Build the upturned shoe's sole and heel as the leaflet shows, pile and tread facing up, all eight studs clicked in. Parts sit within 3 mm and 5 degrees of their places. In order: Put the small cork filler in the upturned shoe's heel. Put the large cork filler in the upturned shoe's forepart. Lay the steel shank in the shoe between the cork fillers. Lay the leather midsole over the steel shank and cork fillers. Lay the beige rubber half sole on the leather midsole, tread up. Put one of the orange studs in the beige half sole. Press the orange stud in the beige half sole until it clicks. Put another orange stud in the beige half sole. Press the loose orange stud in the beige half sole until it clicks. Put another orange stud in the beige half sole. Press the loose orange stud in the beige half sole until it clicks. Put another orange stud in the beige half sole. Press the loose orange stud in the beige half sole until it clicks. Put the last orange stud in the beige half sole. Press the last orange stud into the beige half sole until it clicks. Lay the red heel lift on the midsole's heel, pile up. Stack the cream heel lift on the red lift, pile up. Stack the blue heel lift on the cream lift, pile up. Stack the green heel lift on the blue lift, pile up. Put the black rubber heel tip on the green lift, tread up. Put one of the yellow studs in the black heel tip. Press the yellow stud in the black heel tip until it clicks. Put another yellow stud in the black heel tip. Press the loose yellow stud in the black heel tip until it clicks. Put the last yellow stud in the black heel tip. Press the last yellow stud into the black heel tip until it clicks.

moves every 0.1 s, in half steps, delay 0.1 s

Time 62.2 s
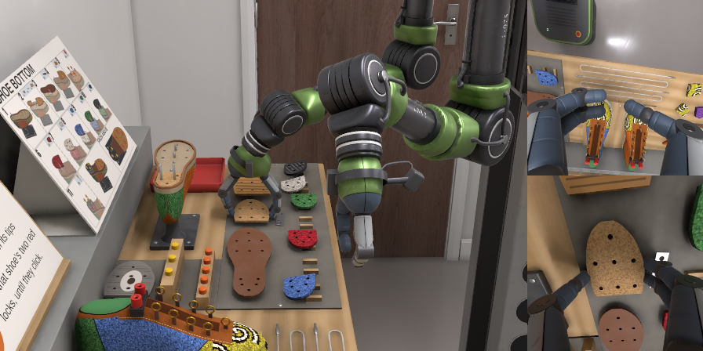C524 R490669589500600500600500499071t500457645i512545647m488546647e581600633 L530620458500600500504500400022t500520630i512481631m488481631e587600527

R499422504t500523496
R497404508
R493386515
R488376520
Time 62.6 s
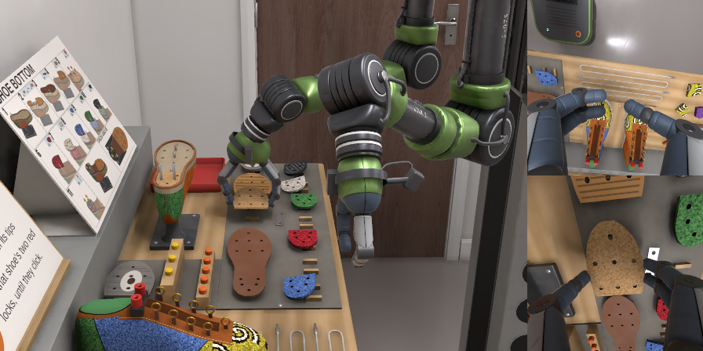C524 R490659589500600500600500499071t500457645i512545647m488546647e582600634 L530620458500600500504500400022t500520630i512481631m488481631e587600527

R480370522
R467374523
R442392526501500499500
R415414524
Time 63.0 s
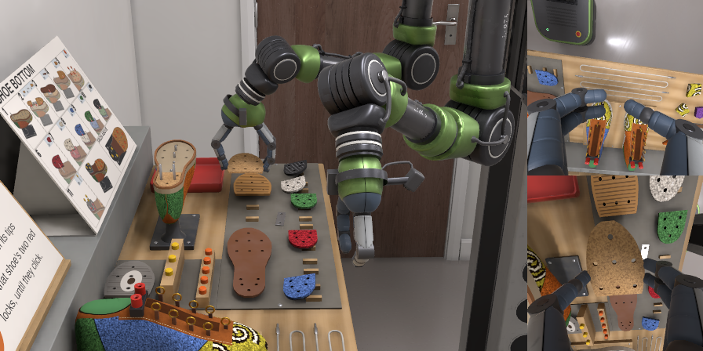C524 R487639592500600500600500499071t500457645i512545647m488546647e579600633 L530620458500600500504500400022t500520630i512481631m488481631e587600527

R391448519
R375474515
R372494512
R377502511
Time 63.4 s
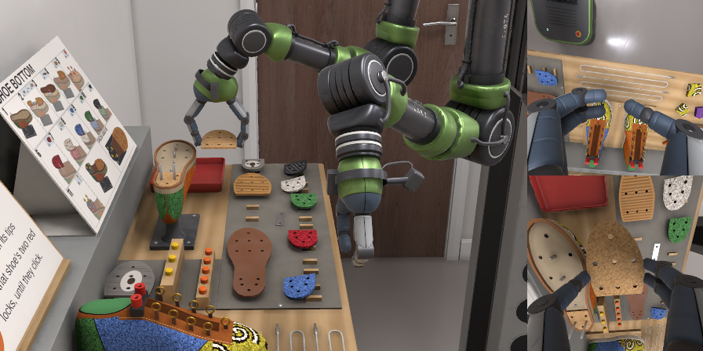C524 R471629595501600500600499499071t500457645i512545647m488546647e565598627 L529620458500600500504500400022t500520630i512481631m488481631e587600527

R398506510
R422504509
R453502506
hold
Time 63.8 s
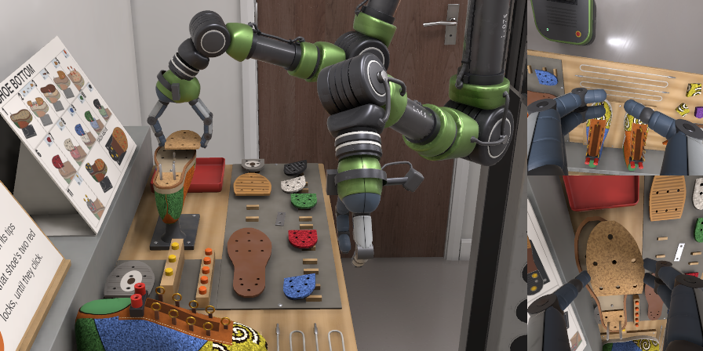C524 R453630597501600501600499499071t500457645i512545647m488546647e550593624 L529620458500600500504500400022t500520630i512481631m488481631e587600527

hold
hold
hold
R501506501501498501500
R500512500500496500500
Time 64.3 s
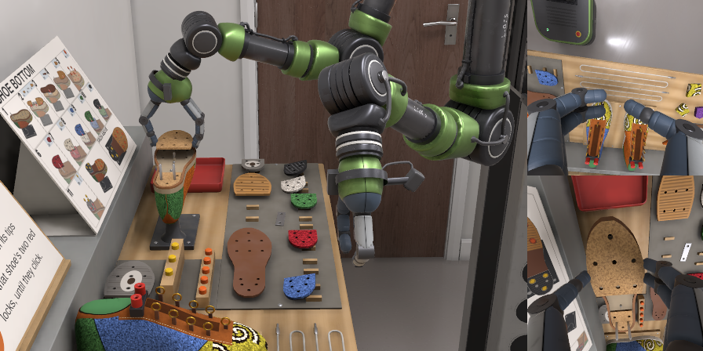C524 R450630597500600501600500499071t500457645i512545647m488546647e548592623 L530620458500600500504500400022t500520630i512481631m488481631e587600527

R500514500
R500512500
R501510501
R503510503
